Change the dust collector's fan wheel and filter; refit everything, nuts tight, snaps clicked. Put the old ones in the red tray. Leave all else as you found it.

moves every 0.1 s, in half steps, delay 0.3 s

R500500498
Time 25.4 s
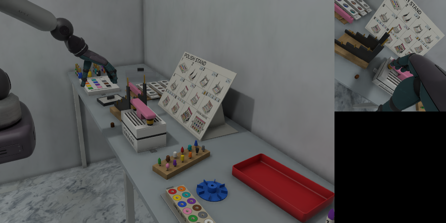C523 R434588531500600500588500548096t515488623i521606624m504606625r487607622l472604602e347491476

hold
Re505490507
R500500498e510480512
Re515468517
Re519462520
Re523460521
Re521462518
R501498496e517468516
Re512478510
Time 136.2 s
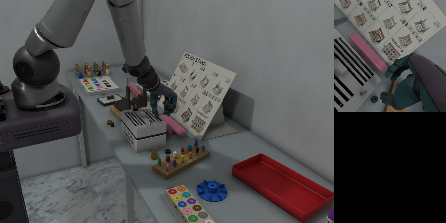C523 R495607504500600500575500566030t515524624i524570626m506570625r490540566l479539560e468483436

R417468604500524500500
R417476602500524500500
R419492594500522502500
R437530571500518502500
R461566543
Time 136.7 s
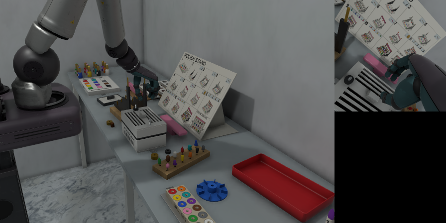C523 R479600526501600500586499552030t515524624i524570626m506570625r490540566l479539560e458475458

R482584519500506500500
R493582505
R498564500
R498548498
R498528498
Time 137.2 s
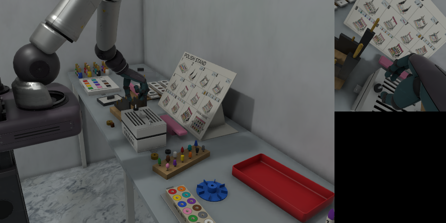C523 R469609538500600499590500543030t515524624i524570626m506570625r490540566l479539560e463483476

R499514496
hold
hold
hold
hold
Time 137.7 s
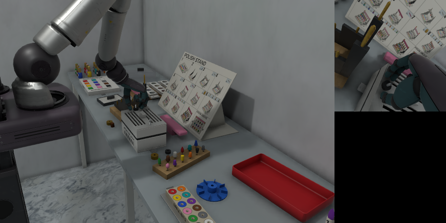C523 R469617538500600500590500543030t515524624i524570626m506570625r490540566l479539560e469491482

hold
R500498498
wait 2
Rt500505500i500493500m500495500
hold
Rt500505500i500493500m500495500
Rt500505500i500493500m500495500
Rt500504500i500493500m500495500
Rt500502500m500495500
Rt500499500i499499499m500494500
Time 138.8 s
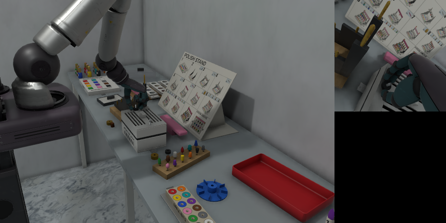C523 R469617538500600500590500543020t515529624i524563626m506565625r490540566l479539560e469491482

Rt501505498i499495498m500499499
Rt501511497i499494498m500498498r500500498l500500498
R499500496t501510498r500500497l501500497
Rt501508499i499495499
Rr500500497l501500497
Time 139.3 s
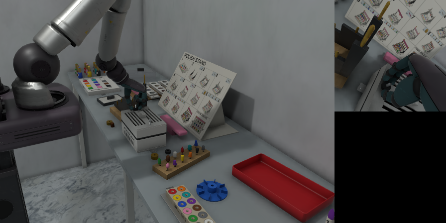C523 R469617538500600500590500543016t515529625i524559626m506560626r490540566l479539560e469491482

hold
Rt501507498r499501498l500501498
Rr499501498
Rl500501499
R500496498t501508498m500497499r500501498l500501499
R498478498e495486485
R498456498t502508498i498494498l500500499
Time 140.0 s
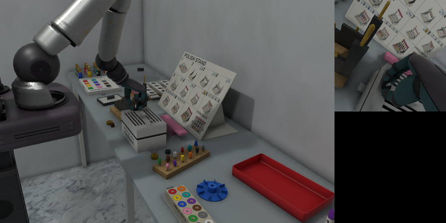C523 R469617538500600500590500543014t514530625i525559626m506561625r490541560l479540555e469491482

R496434497l500500499
R488428498500498500500m500496499
R459448500500490500500r500501499
R426478502500482500500
R395514504500474500500
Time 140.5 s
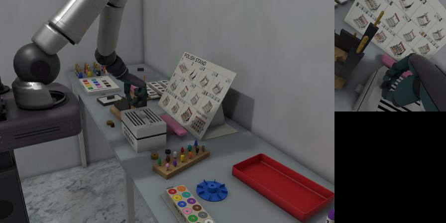C523 R469610538500600500590500543014t515531625i524559626m506561625r490542559l478541553e466487479

R382536510500472500500
R380550522500468500500e510552585
R389556540500468500500
R408556568502468500500
R428556590502468500500
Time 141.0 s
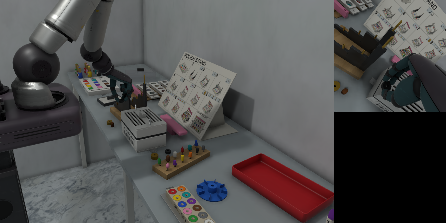C523 R452609539500600500583500555014t515530625i524559626m506561626r490543558l478541553e461483481

R441558605502470500500
R450564602500472500500
R463578578500478500500e500588575
R474590550e506594564
R488588522502492500500
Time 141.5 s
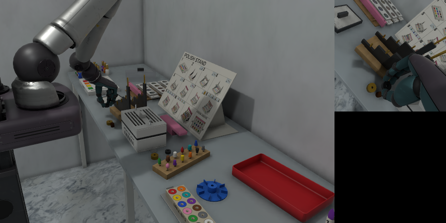C523 R435621555500600500569500572014t515530625i524559626m506561626r490543558l478541553e461497500

R495576507
R498556500
R500540498
R500524498
hold
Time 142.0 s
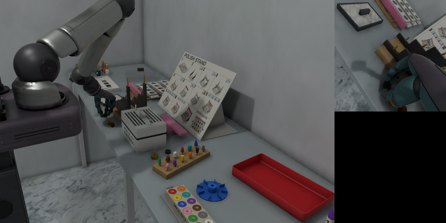C523 R431637564500600500562500578014t515530625i524559626m506561626r490543558l478541553e461514513

hold
hold
Rt501507499i500496499m500497499l500500499
Rt500502500i500499500m500499500l500500499
Rt500499500i500501500m500501500l500500501
Rt500497500i499503500m500503500l500500501
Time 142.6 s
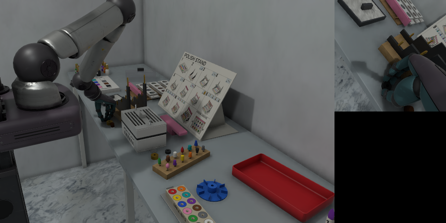C523 R431642564500600500562500578014t515530625i524559626m506561626r490543558l478541553e462519515

Rt500495500i500505500m500505500
Rt500492499i500512499m500509499r500498503l501499502
Ri500511499m500506500r500498504l501499504
Rt500497500i499507499r500500504l500500503
Rt500502500i500501500r500500504l500500503
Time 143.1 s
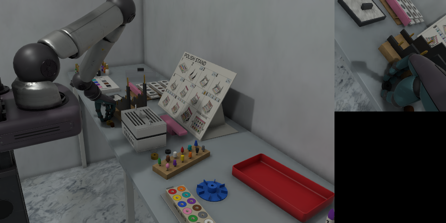C523 R431642564500600500562500578020t515527625i524561626m506563626r490543558l478541553e462519515

Ri500498500
hold
Rr500500502l500500501
hold
Rl501500501
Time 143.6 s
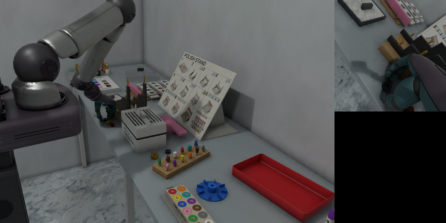C523 R431642564500600500563500578031t515524624i524570625m507570626r490541564l478540558e462519515

Rr500499501
hold
Rl500499501
R498488498
R498468498
R501440496
R502416492500502500500
R510404478500506500500t501503500i500499500m500497499e498416449
R523406454500510500500t501507499i500497500m500496499r500500497l501501498
R540418428500516500500t500501500i500499500m500499500r499500500l501500500
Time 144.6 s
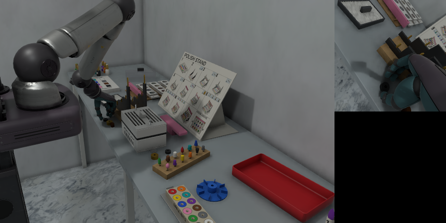C523 R431638564500600500563500578030t515524624i524569625m507570626r490540566l479539560e461516513

R552432408500520500500
R558442397500522500500r500500501l500500501
R560448391498524500500e508430408
R567448395498524500500
R576448403498524500500
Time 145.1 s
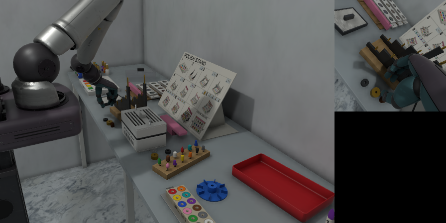C523 R437620555500600501568499573025t515527624i524568625m507567625r490540566l479539559e462498500

R590450415500526500500
R600452425500526500500
R609458433500526500500
R614462438500524500500e476456414
R605482443500522500500e494478436
